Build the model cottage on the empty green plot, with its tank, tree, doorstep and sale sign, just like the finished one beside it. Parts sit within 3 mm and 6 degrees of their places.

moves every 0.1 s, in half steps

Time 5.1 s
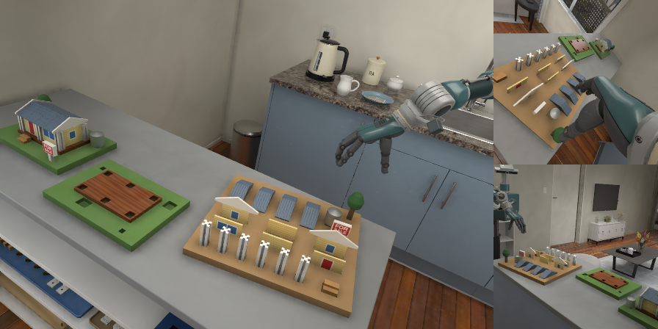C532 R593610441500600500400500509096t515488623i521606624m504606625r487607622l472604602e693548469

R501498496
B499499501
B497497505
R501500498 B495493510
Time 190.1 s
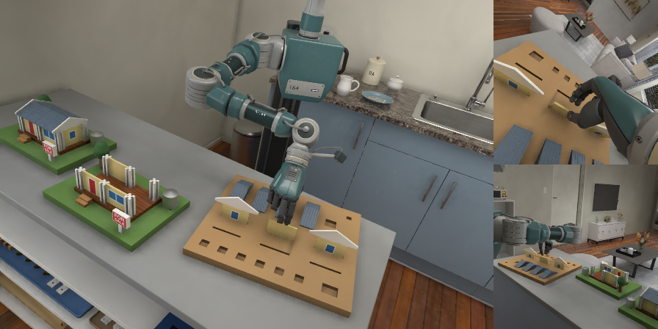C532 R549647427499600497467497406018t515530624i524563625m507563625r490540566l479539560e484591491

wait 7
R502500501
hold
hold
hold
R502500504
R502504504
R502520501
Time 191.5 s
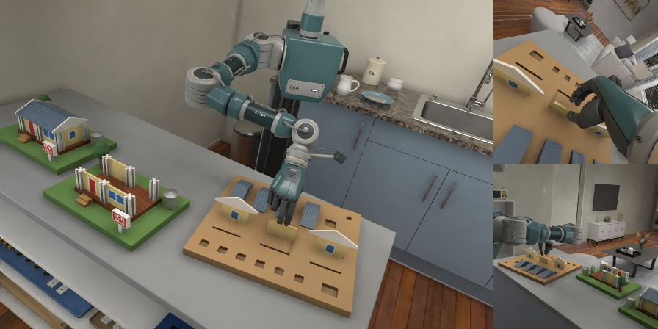C532 R549647427499600497467497406018t515530624i524563625m507563625r490540566l479539560e484592491

R502534501
R503536503
R503528503t500503500i500497500m499497500
R500520503t500505500i500495500m499495500
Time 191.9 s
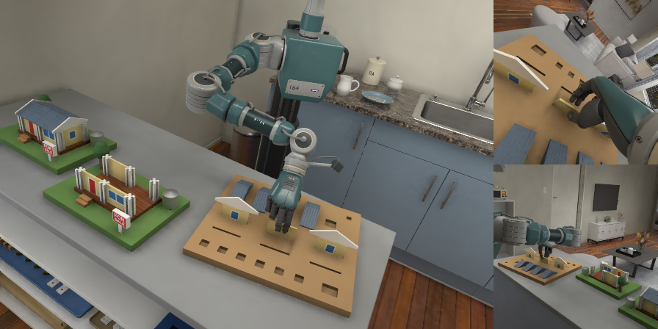C532 R549654427499600497467497406017t515531624i524562625m507562625r490540566l479539560e484596491

R500510503t500505500i500495500m500495500
R502502501t500505500i500495500m500495500
Rt500505500i500495500m500495500
R503500503t500505500i500495500m500495500
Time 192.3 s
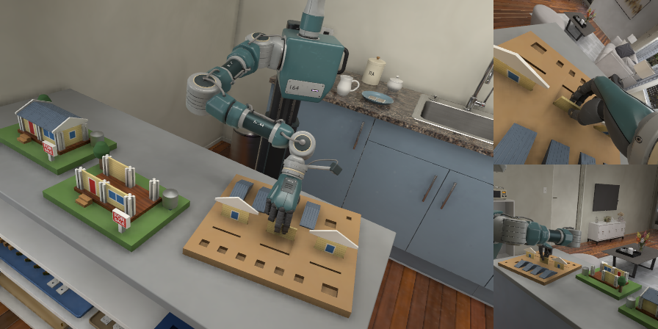C532 R549656427499600497467497406004t515537625i524556626m506556626r490540566l479539560e484596491

Rt499500500i499494500m500497500
Rt500504498i499499499m500499499r500500499l500500499
Rr500500498l500500498
R502496501r500500497l500500497
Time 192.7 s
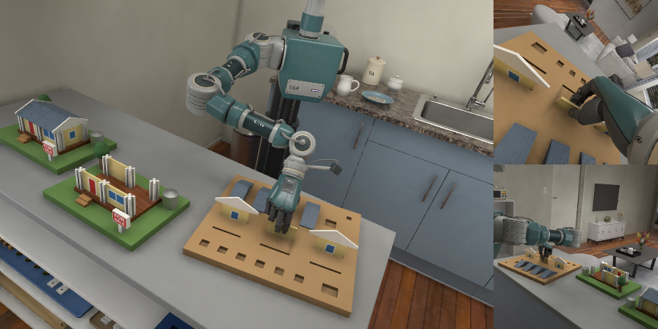C532 R549656427499600497467497406003t515537624i524555626m506555625r490540565l479539559e484597491

R502492501
R502488501
R503486503m500498499r499501499l500500499
R503480503
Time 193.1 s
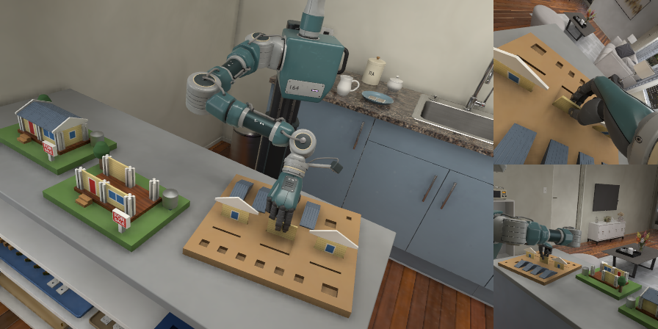C532 R549654427499600497467497406003t515538624i524555625m506555625r490541563l479539557e484596491

R502470501
R496454502e494474498
R491436505e486466501
R474422510500502500500e470464512
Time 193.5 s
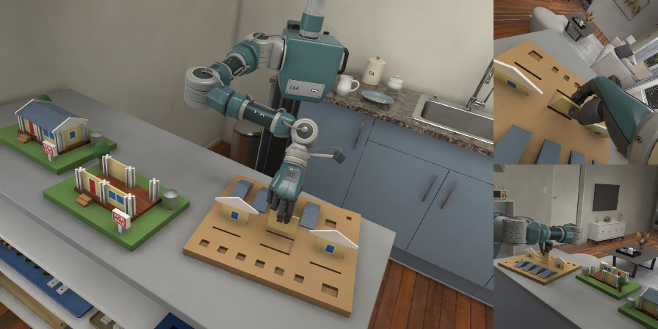C532 R548645427499600497467496406003t515538624i524555625m507555625r490541562l478539556e483591491

R451418516500504500500e457460522
R425428522500504500500e438466538
R409446526500504500500e427472552
R399464529500506500500
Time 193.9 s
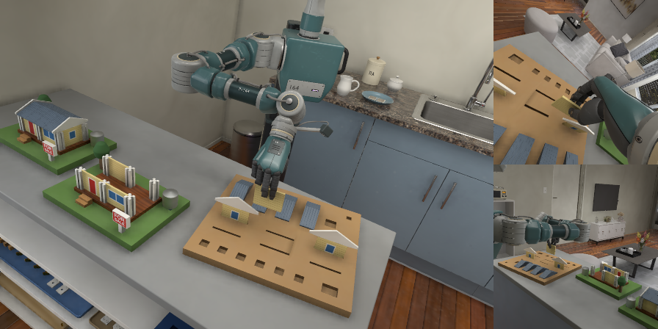C532 R536631430499600496465496406003t515538624i524555625m507555625r490541562l478539556e470584499

R395478531500506500500
R392488531502506501500
R392494531502506501500
R391496530500506500500e439490584
